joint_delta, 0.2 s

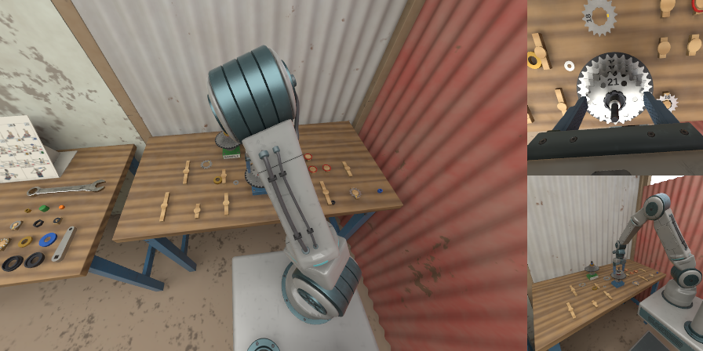R joints -43 29 -39 117 27 43 -12, 490 92 138, 0 0 -100, 1 -100 0, 87. Torso joints 567. Base. Head -7 52. Camera -3 141 731, 61 -7 -79, -12 -99 0

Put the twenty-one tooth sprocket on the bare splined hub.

R503505504503505489496487
